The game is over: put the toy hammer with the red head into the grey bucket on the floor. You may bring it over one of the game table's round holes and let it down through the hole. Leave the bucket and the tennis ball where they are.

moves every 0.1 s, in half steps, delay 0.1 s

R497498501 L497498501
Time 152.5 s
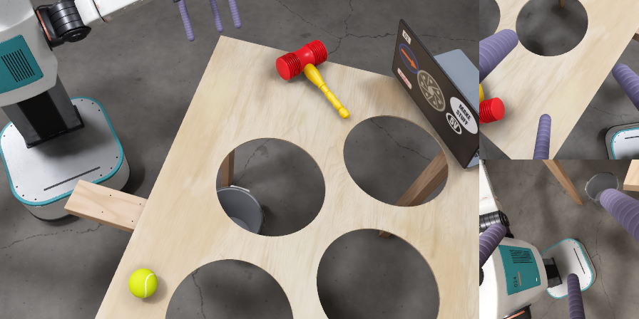C561 R346698399565566539561486422116e222707394 L493695445528570435412492453116e456728543

L506504506503494499500
L519516511505486496500
L532528516507478495500
L542536522510470494500
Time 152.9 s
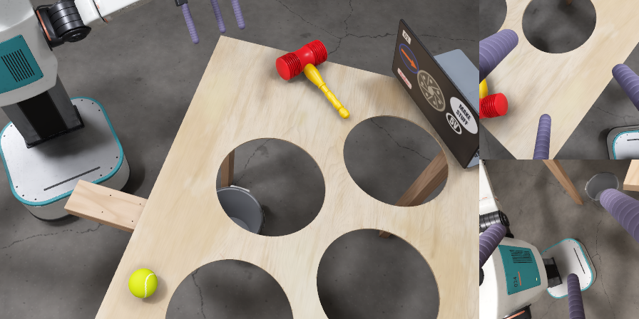C561 R346698398565566539561486422116e223707394 L497699447536572441417495444116e456729543

L544538523511468493500
L544538523511468493500
L543538525512468495500
L545538526512468495500
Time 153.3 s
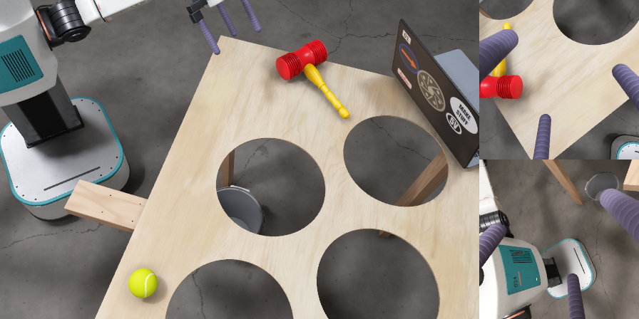C561 R346698398565566539561486422116e223707394 L508708452551575458433504426116e456731544

L545538526511468493500
L543538525511468493500
L542538527513468494500
L540536526513468494500
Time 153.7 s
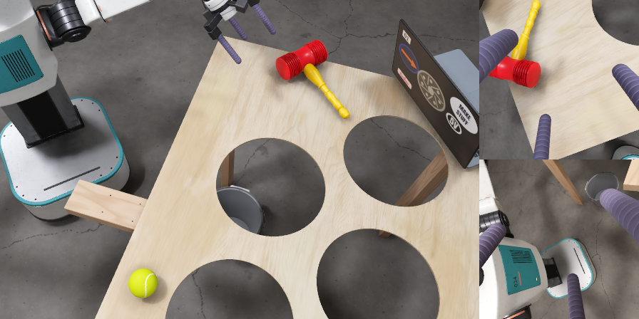C561 R346698399565566539561486422116e223707394 L518718458563575478453514413116e457732544

L540536526511466493500
L540538526511466493500
L539538525513468494500
L536536526513468494500
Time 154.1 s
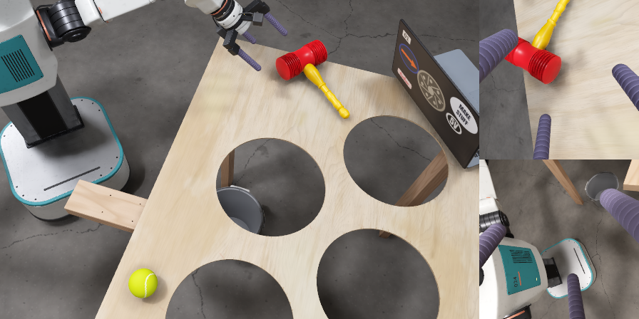C561 R346698399565566539561486422116e222707394 L528727463569573502478524405116e457731541

L536536526511468493500
L535538527511468493500
L532538525511468493500
L530538524511468493500
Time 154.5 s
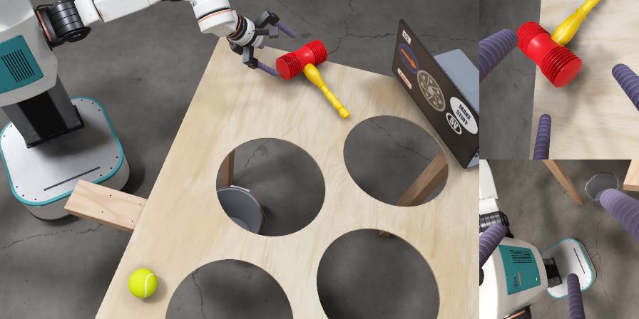C561 R346698399565566539561486422116e222707394 L536736469569568526503533405116e458730537

L524536523510472494500
L517532519509476496500
L507518511506484497500
L500504504
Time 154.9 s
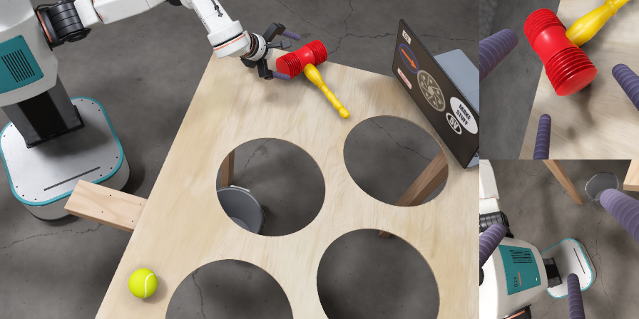C561 R346698398565566539561486422116e222707394 L541743472564564542521539410116e459728531

hold
L496496502
hold
hold
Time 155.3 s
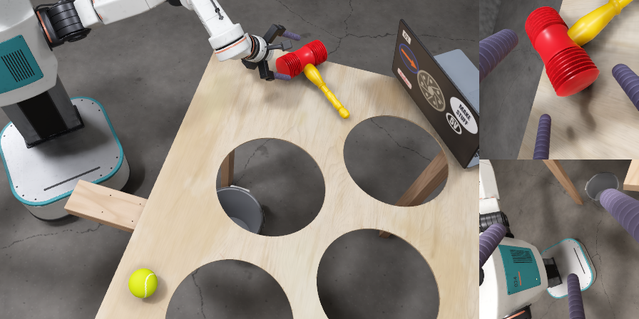C561 R346698398565566539561486422116e222707394 L541743473565563543521539410116e459728531

hold
L495494501
hold
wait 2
L514514513
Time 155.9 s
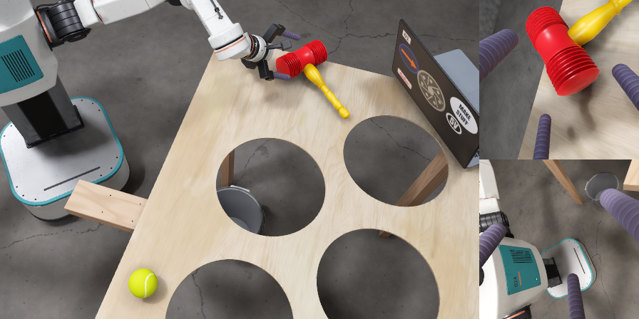C561 R346698399565566539561486422116e222707394 L541743473565563542521539410116e459728532

L532532525
L541542533
L540540530
L530530524
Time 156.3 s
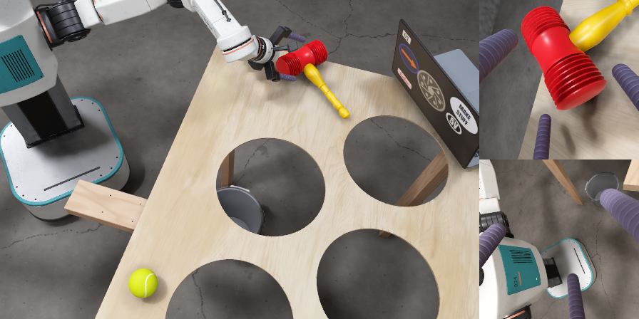C561 R346698399565566539561486422116e222707394 L548750478564564543521539410116e460734534

L522522518501500498488
L515514514
L512510512498500499500
L506504506
